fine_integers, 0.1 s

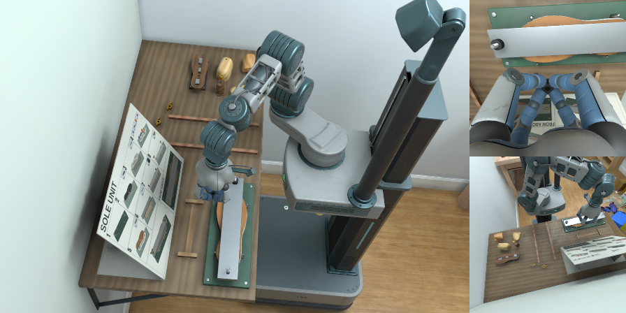R 396 238 129, 1 0 -100, 74 68 1, 13, tips 0 -16 156, 16 0 156, 0 16 157, -16 0 156. Base. Camera 364 986 1357, -1 -58 -81, -100 -7 7
39586,23785,12855,12568,28645,90,1323,0,-1629,15575,1591,0,15649,0,1594,15675,-1638,0,15641,0,0,0

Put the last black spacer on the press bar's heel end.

37776,29845,12699,12565,28670,150,37,0,-669,15124,24,0,14794,0,-90,14745,-84,0,14780,3,1,1
